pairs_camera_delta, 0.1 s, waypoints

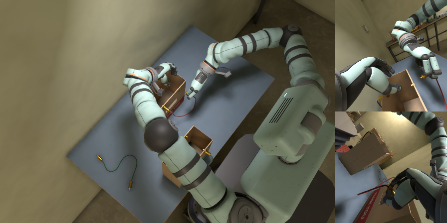R 86 -60 1273, -38 53 76, -50 57 -65, 2, tips 15 28 91, 16 48 91, 5 38 53. L 14 -126 1238, 38 34 86, -43 89 -16, 32, tips 13 -17 104, 18 -62 105, 3 -62 105. Base. Camera 1310, 0 -39 -92

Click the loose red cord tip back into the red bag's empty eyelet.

R: position x=+1 y=+0 z=-1 rotation rx=-0.1 ry=+0.4 rz=+0.4 grip=-2 thumb thumb_x=+1 thumb_y=+5 thumb_z=-2 index index_x=+1 index_y=-4 index_z=-2 middle middle_x=+0 middle_y=-1 middle_z=+1 | L: position x=+2 y=-1 z=+1 rotation rx=+0.2 ry=+0.1 rz=-0.1 grip=+1 thumb thumb_x=+0 thumb_y=+0 thumb_z=+0 index index_x=+0 index_y=+0 index_z=+0 middle middle_x=+0 middle_y=+0 middle_z=+0 | base forward=+0 left=+0 turn_left=+0.0
